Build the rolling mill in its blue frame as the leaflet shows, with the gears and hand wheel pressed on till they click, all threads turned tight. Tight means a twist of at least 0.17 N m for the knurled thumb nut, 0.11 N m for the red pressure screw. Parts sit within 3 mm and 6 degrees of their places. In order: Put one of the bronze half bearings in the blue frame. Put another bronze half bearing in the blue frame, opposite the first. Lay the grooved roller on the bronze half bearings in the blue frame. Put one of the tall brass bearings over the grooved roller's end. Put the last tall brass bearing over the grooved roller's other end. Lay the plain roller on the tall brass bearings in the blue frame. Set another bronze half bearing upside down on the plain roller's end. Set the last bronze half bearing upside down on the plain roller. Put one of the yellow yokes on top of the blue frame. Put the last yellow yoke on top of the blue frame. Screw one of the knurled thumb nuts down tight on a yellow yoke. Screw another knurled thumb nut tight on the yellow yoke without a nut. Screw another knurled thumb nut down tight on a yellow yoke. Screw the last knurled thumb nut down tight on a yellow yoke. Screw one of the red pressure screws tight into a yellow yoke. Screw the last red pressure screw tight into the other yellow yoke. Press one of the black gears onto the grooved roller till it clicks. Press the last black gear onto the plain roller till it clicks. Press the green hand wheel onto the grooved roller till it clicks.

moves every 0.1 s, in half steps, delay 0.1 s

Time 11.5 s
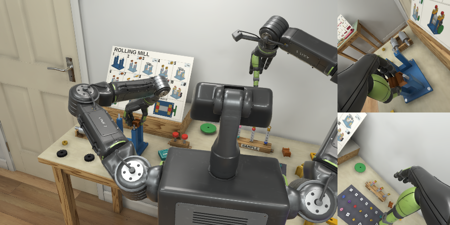C530 R578604493500600500514500599096t515488623i521606624m504606625r487607622l472604602e630580422 L471665515498600503594503466022t515470624i521434625m504433625r487437622l473436610e435611457

L501506496
L501506498
L501506498
L501506498
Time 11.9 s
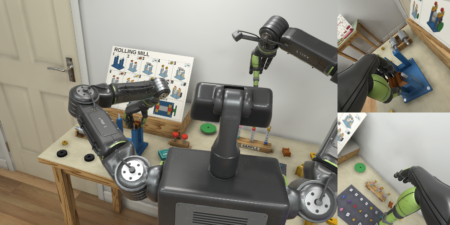C530 R578604493500600500514500599096t515488623i521606624m504606625r487607622l472604602e630580422 L471667514498600503594503466022t514470624i521434625m504433625r487437622l473436610e435612458

hold
hold
L502498499
hold
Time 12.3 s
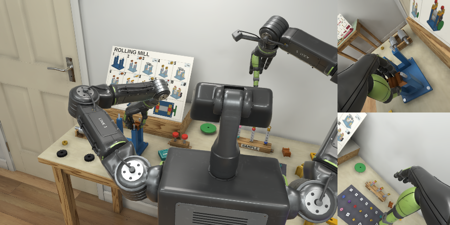C530 R578604493500600500514500599096t515488623i521606624m504606625r487607622l472604602e630580422 L471668514498600503594503466022t514470624i521434625m504433625r487437622l473436610e435612458

L502498499
L501512498503500497500
L501526498506500493500
L499530496516500490500t504481494m500507497r500503499
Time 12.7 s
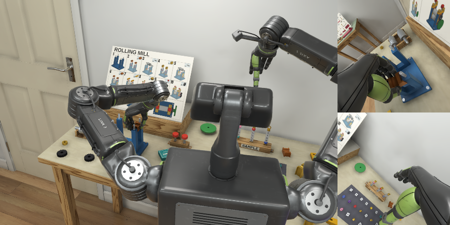C530 R578604493500600500514500599096t515488623i521606624m504606625r487607622l472604602e630580422 L471670514499600504594502466022t514470624i521434625m504433625r487436622l473436610e435613458

L500526494527500487500
L500522492533500487500e466516475
L500524492533500487500
L500524492533500487500
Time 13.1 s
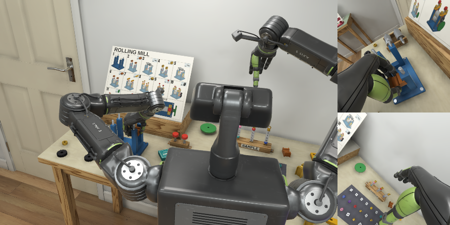C530 R577604493500600500514500599096t515488623i521606624m504606625r487607622l472604602e630581422 L470676514507597523594501466022t515470624i521434625m504434624r487437622l473436610e429617454

L502526492533500489500
L502526492533500489500
L502528492531500486500
L502528492529500488500
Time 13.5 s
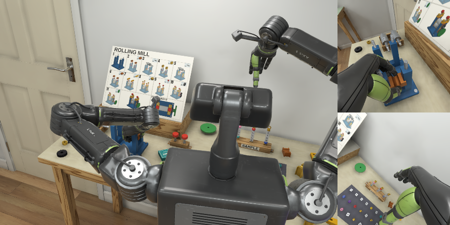C530 R577604493500600500514500599096t515488623i521606624m504606625r487607622l472604602e630581422 L470681514515588545594501466021t515470624i521434625m504434624r487437622l473436610e422622449

L502530492526500491500e486538490
L502530494516500494500e493534496
L504524495e496528499
L503516497e501518502
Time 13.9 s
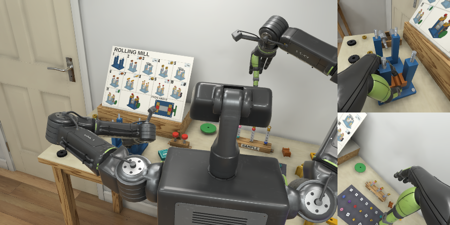C530 R577604493500600500514500599096t515488623i521606624m504606625r487607622l472604602e630580422 L470687514520579558594501466021t516471624i521434625m504434624r487437622l473436610e419629446

L503514497e503518503
Lt501481494m500506499r501504499
hold
hold
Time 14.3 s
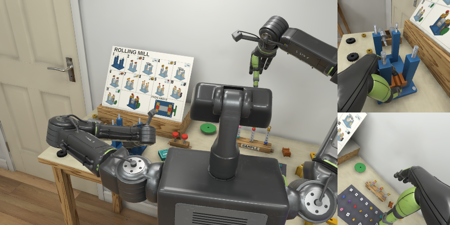C530 R577604493500600500514500599096t515488623i521606624m504606625r487607622l472604602e630581422 L470689514520579558594501466022t516470624i521434625m504433625r488436622l473436610e419633446

hold
Lt501486496i499508498m500505498r500503499
L503498497t500495499i500503499m500502499r500501500
Lt500501500i500499500m500499500r500499500l500499500
Lt500503500i500497500m500497500r500497500l500496500
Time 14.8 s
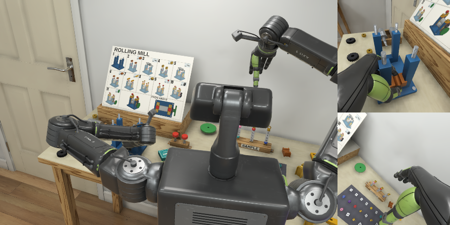C530 R577604493500600500514500599096t515488623i521606624m504606625r487607622l472604602e630581422 L470689514521579558594501466023t516471624i521433625m504433625r488436622l473436610e419633446

Lt500505500i500496500m500495500r500495500l500494500
Lt500508500i500494500m500494500r500491499l500489500
Li500495500l500492500
L501494498i500499500m500499500r500496500
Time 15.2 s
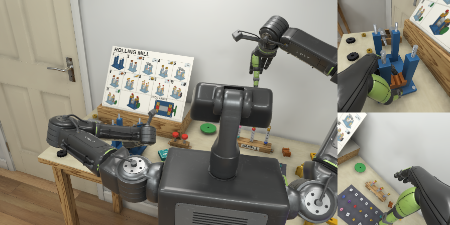C530 R578604493500600500514500599096t515488623i521606624m504606625r487607622l472604602e630581422 L471690514521579558594500466035t516477624i521427625m504427625r488428622l472426610e419633446

L501480498498498501500
L501466498493498502500t499500500
L502464501486500504500
L501468502479500506500
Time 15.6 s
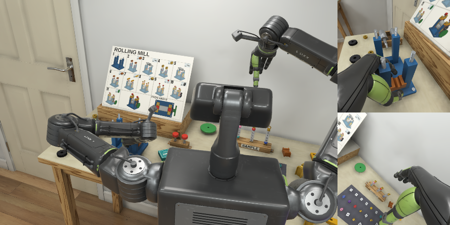C530 R577604493500600500514500599096t515488623i521606624m504606625r487607622l472604602e630581422 L470685513519581555594500467038t515480624i521427625m504426625r488426622l472424610e419631446

L503470505472500510500
L505470506467500511500
L505470506467500513500
L503470503467500513500e535470529
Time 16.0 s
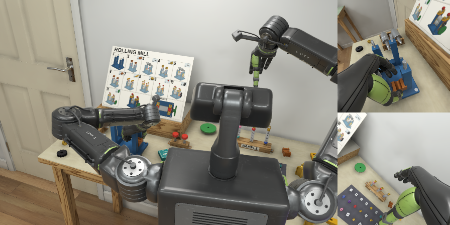C530 R577604493500600500514500599096t515488623i521606624m504606625r487607622l472604602e630581422 L470680514513592536594499467038t515479624i521427625m504426625r488426622l472424610e422627450

L503470503467500513500e534468527
L503468505467500513500
L503462505467500513500
L503452503471500512500e541462523
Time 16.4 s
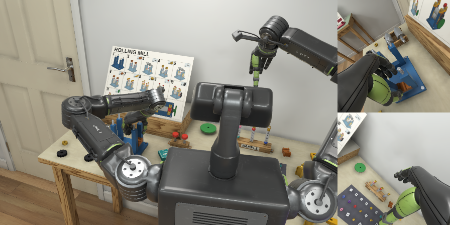C530 R578604493500600500514500599096t515488623i521606624m504606625r487607622l472604602e630580422 L471674514504599512594500467038t515479624i521427625m504426625r488426622l472424610e429621455

L504442501483500507500e531446507
L502434499496500505500e521440494
L501434498e514444488
L501442498501500502500e514452488
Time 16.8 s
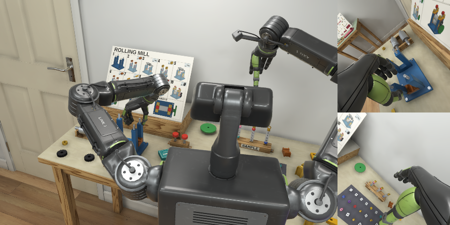C530 R578604493500600499514500599096t515488623i521606624m504606625r487607622l472604602e630580422 L471662514499600502594501467038t515479624i521427625m504426625r488426622l472424610e435610457

L501466498e509472492
hold
hold
hold
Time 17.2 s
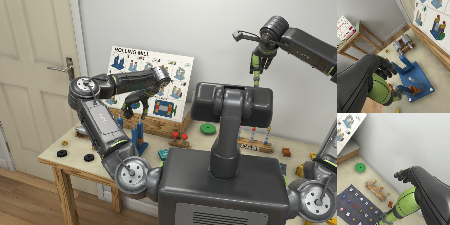C530 R578604493500600500514500599096t515488623i521606624m504606625r487607622l472604602e630580422 L471656514498600502594502467038t515479624i521427625m504426625r488426622l472424610e437604455

L491496489502514501500t500501500i500499500m500499500r500499500l500499499
L479496479500530500500
L467496469500542500500l500499500
L462498466500548500500
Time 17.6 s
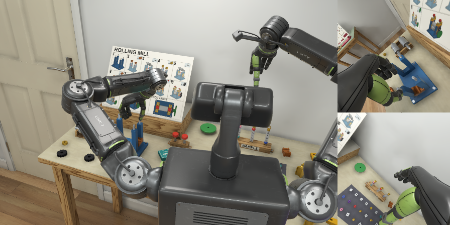C530 R578604493500600499514500599096t515488623i521606624m504606625r487607622l472604602e630580422 L468656512498600502589502454039t515480624i521426625m504426625r488425622l472423609e433605452

L457498462500554500500
L456498460498558499500
L456498460498560499500
L456500460498562499500
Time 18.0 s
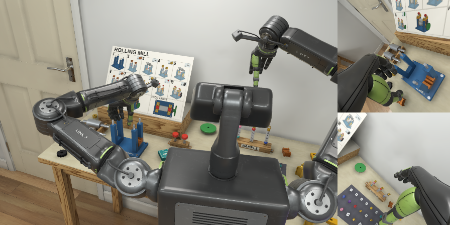C530 R577604493500600500514500599096t515488623i521606624m504606625r487607622l472604602e630580422 L458656504499600502563502422039t515480624i521426625m504426625r488425622l472423609e416613437

L456506460499562502500
L456516460499560502500
L460544461498556499500
L464570466498550499500
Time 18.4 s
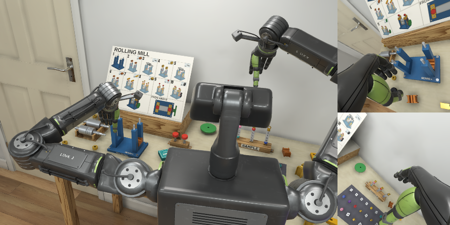C530 R577604493500600500514500599096t515488623i521606624m504606625r487607622l472604602e630581422 L449659496500600501523502403039t515480624i521426625m504426625r488425622l472423609e405629418

L471582472499540502500e492572431
L478578477499532502500e497560441
L488566484500522500500e501538461
L492556491500512500500e502522473
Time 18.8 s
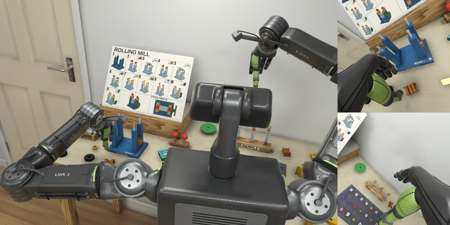C530 R577604493500600500514500599096t515488623i521606624m504606625r487607622l472604602e630581422 L443676490500600501495500400039t515480624i521426625m504426625r488425622l472423609e403645403

L497548495e501510484
L501538498e499496489
L501524496e498492493
L501506498
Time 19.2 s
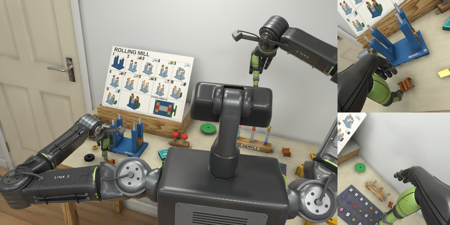C530 R577604493500600500514500599096t515488623i521606624m504606625r487607622l472604602e630580422 L442686490500600500492500400039t515480624i521426625m504426625r488425622l472423609e403647399

hold
hold
L502516501
L502534501
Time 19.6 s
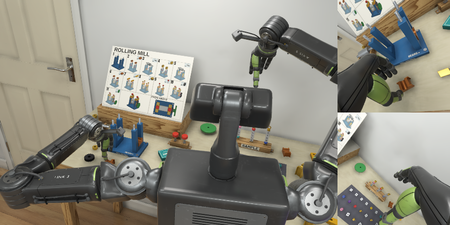C530 R577604493500600500514500599096t515488623i521606624m504606625r487607622l472604602e630581422 L442687490500600501492501400039t515480624i521426625m504426625r488425622l472423609e403646399

L502540501e498488499
L500534500
L501526498
L503518497
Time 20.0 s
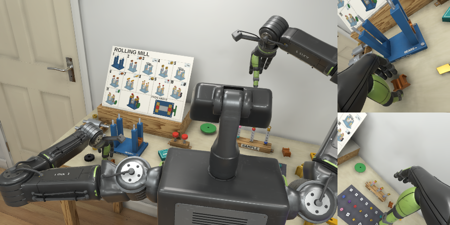C530 R577604493500600500514500599096t515488623i521606624m504606625r487607622l472604602e630581422 L442695491500600500492500400039t515480624i521426625m504426625r488425622l472423609e402644399

L502512499
L502510499e499486504
Le499490502
L501500498
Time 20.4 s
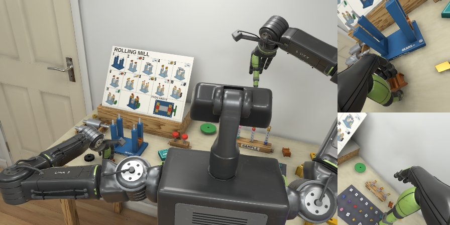C530 R577604493500600500514500599096t515488623i521606624m504606625r487607622l472604602e630581422 L442699490500600500492500400039t515480624i521426625m504426625r488425622l472423609e402643399

hold
hold
Lt500495500i500505500m500505500r500507500l500505500
Lt500497500i500503500m500503500r500505500
Lt501493499m500501500r500505500l500505500
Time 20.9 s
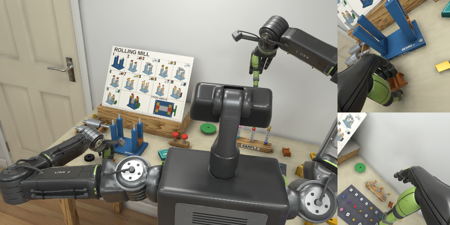C530 R577604493500600500514500599096t515488623i521606624m504606625r487607622l472604602e630581422 L442699491500600500492500400037t515479624i521427625m504427625r488427622l472424609e402643399

Lt500497500i500503500m500504500r500505500l500504500
Li500504500r500506500l500505500
Lt500498501l500505500
Lt500497500i500504500m500504500
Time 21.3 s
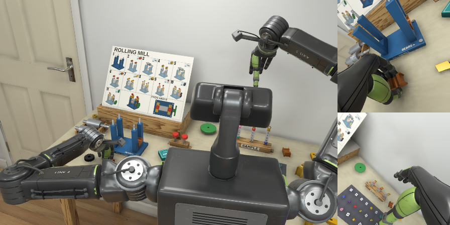C530 R577604493500600500514500599096t515488623i521606624m504606625r487607622l472604602e630581422 L442698491500600500492500400028t515474624i521432625m504431625r488434622l472431609e402643399

Lt500496500i500504500m500504500
Li500501500m501500500r500501500l500502500
Lt501488497i499504499m500501499
Lt502480493i499508497m500503498
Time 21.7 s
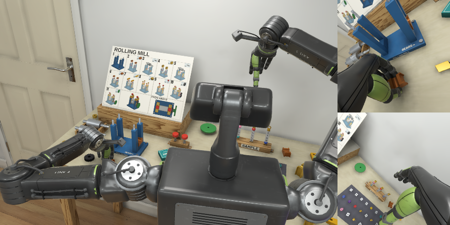C530 R577604493500600500514500599096t515488623i521606624m504606625r487607622l472604602e630580422 L442698491500600500492500400024t515473625i521434625m504433625r488437622l472435609e402643399

Lt502478493i499511497m500506498
Li500513496m500508498r500502500l500501500
hold
hold
hold
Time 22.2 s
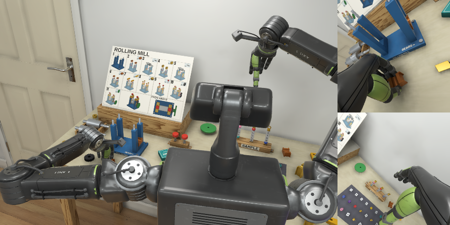C530 R577604493500600500514500599096t515488623i521606624m504606625r487607622l472604602e630580422 L442698490500600501492501400021t515470624i521433625m504433625r488439622l472436609e402643399

L502480499
L502460499
L501440502500498500500
L503424505500494500500
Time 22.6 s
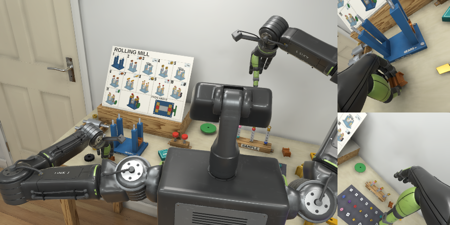C530 R577604493500600500514500599096t515488623i521606624m504606625r487607622l472604602e630581422 L442693491500600500492500400021t515470624i521433625m504433625r488439622l472436609e402643399

L505406512500488500500
L506394516500482500500
L504388520500478500500
L506388523500474500500
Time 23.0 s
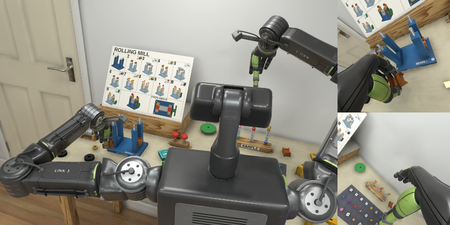C530 R577604493500600500514500599096t515488623i521606624m504606625r487607622l472604602e630581422 L442674493500600501502501400021t515470624i521433625m504433625r488439622l472436609e402640403

L508392529499468502500
L508404536499458502500
L510436545500448500500
L511470553500438500500e535438579
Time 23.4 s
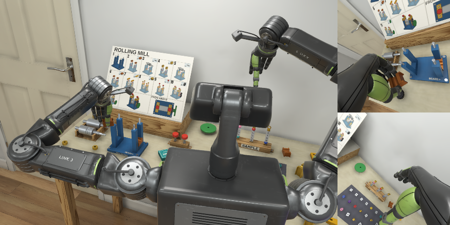C530 R577604493500600500514500599096t515488623i521606624m504606625r487607622l472604602e630581422 L443653500500600500529500404021t515470624i521433625m504433625r488439622l472436609e405631417

L512492556499434502500
L511494555501434502500
L512498556501434502500
L511498553502436501500
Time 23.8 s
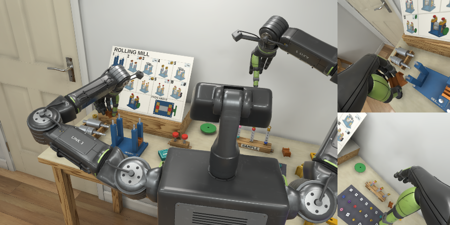C530 R577604494500600500514500599096t515488623i521606624m504606625r487607622l472604602e630581422 L445651513500600500570500429021t515470624i521433625m504433625r488439622l472436609e413619434

L510498549502442501500
L509500540500450500500
L506514523500468500500e537490536
L504530507
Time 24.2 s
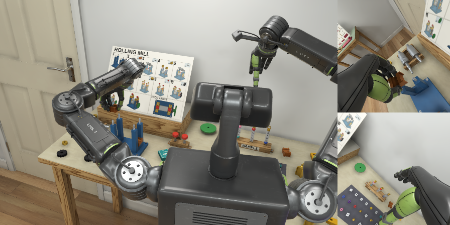C530 R578604494500600500514500599096t515488623i521606624m504606625r487607622l472604602e630581422 L447652523500600499593500462021t515470624i521433625m504433625r488439622l472436609e426614450

L500532500502498501500t500481494m501508497
L501528496
L501514496
hold
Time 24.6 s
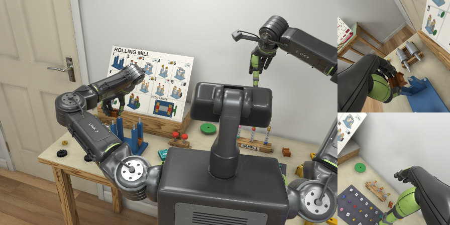C530 R577604493500600500514500599096t515488623i521606624m504606625r487607622l472604602e630580422 L447659523500600500594500465021t515470624i521434625m504433625r488439622l472436609e427615451

hold
hold
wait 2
L503498497499498502500
L503502497500494506500t502481494
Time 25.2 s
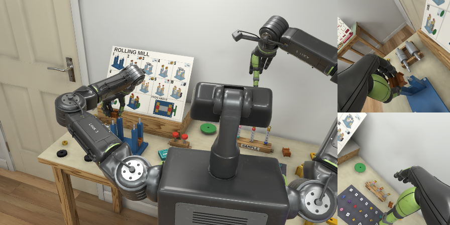C530 R577604493500600500514500599096t515488623i521606624m504606625r487607622l472604602e630580422 L447659524500600500593500464021t514470624i521434625m504433625r488439622l472436609e427615451

L503506497500494506500
L503508497
L503508497
L501506496
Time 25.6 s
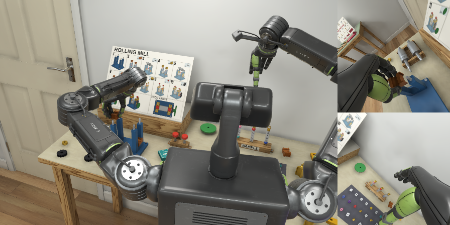C530 R578604493500600500514500599096t515488623i521606624m504606625r487607622l472604602e630580422 L448661523497600500595503468021t515470624i521434625m504433625r488439622l472436609e428616453

L501506496
L502508499
L502508499
L502506499
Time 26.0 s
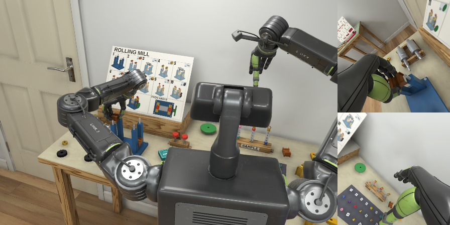C530 R577604493500600500514500599096t515488623i521606624m504606625r487607622l472604602e630580422 L448663523497600500595503467021t515470624i521434625m504433625r488439622l472436609e427617453

L501506496
L501506496
L501508496
L501508498
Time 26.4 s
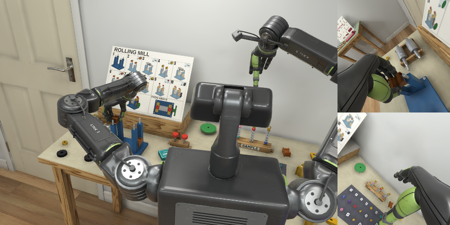C530 R577604493500600500514500599096t515488623i521606624m504606625r487607622l472604602e630580422 L448666523497600500595503467021t515470624i521434625m504433625r488439622l472436609e427618453

L501504498
hold
hold
L503512497502500499500t503481494m500508496
